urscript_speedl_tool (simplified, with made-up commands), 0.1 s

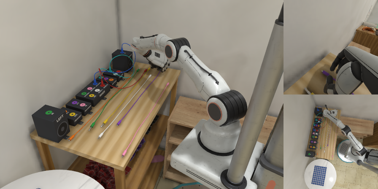R 130 751 1484, 6 90 42, 100 -2 -8, 7, tips 25 46 155, 25 87 157, 9 62 105, -14 57 94, -30 55 85. Base. Camera 1620, 0 55 84, 100 -1 0

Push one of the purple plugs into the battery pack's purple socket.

speedl(in_tool([0.004, 0.000, 0.003, 0.00, 0.00, 0.00]), a=5)
rq_move(243)
set_thumb([0.000, 0.000, 0.000])
set_index([0.000, 0.000, 0.000])
set_middle([0.000, 0.000, 0.000])
set_ring([0.000, 0.000, 0.000])
set_little([0.000, 0.000, 0.000])
set_base([0.000, 0.000, 0.00])
